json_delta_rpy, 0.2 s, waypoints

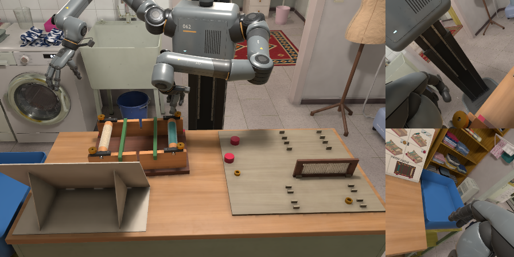R 424 -510 223, 0 0 -100, 91 -42 0, 96, tips 17 -13 122, 29 106 123, 6 107 125, -18 107 121. L 404 -51 144, 0 0 -100, 100 -2 0, 25, tips 17 -18 108, 27 -75 109, 6 -43 75, -13 -40 67. Base. Camera 1439 228 839, -79 -16 -60, -21 98 1

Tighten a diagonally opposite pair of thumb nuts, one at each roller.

{"right": {"position": {"x": 0.2, "y": -0.1, "z": 0.1}}, "left": {"position": {"x": 0.9, "y": 0.0, "z": 2.3}, "rotation": {"roll": 0.0, "pitch": 0.1, "yaw": -0.1}, "thumb": {"thumb_x": 0.1, "thumb_y": -0.1, "thumb_z": -0.1}, "index": {"index_x": 0.2, "index_y": 0.2, "index_z": -0.4}, "middle": {"middle_x": 0.0, "middle_y": 0.0, "middle_z": 0.1}, "ring": {"ring_x": 0.0, "ring_y": 0.0, "ring_z": 0.1}}}
